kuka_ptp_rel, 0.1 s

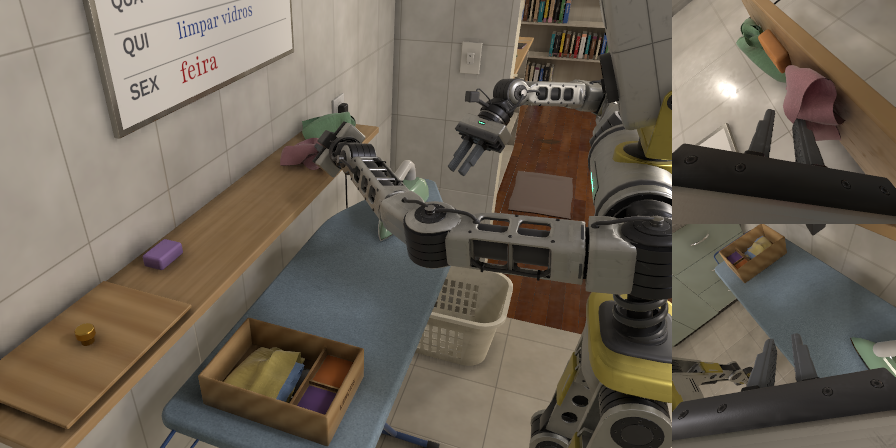R joints 117 95 -106 135 -69 53 -20, 361 -221 1138, 41 62 -67, 84 -55 0, 20. L joints 83 -1 -80 52 69 -14 -127, 665 -179 1180, 63 -76 -18, 48 56 -68, 24. Torso joints 485. Base. Camera 236 941 1653, 30 -81 -50, -94 -33 -2

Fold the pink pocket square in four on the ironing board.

R: PTP_REL {A1 -0.02, A2 0.00, A3 -0.02, A4 0.03, A5 -0.05, A6 -0.04, A7 0.01}
L: PTP_REL {A1 -1.72, A2 -0.16, A3 2.62, A4 0.89, A5 -6.36, A6 -1.05, A7 3.32}
